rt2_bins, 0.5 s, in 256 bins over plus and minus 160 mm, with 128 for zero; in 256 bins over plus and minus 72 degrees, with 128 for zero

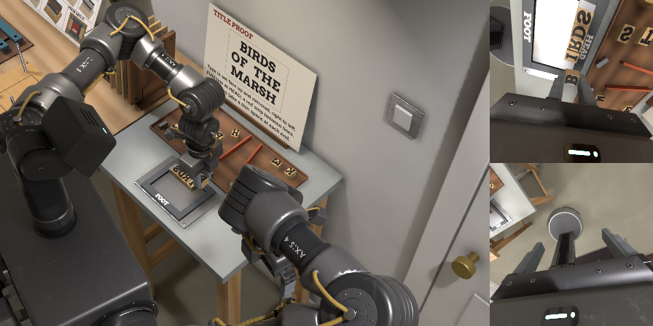R 343 -177 1259, 0 0 -100, 0 -100 0, 110. L 452 282 916, 0 0 -100, 95 30 0, 25. Camera -18 -676 2347, 33 52 -79, 86 -51 1

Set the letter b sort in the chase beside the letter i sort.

0 128 128 128 128 128 128 0 122 130 124 129 128 123 255
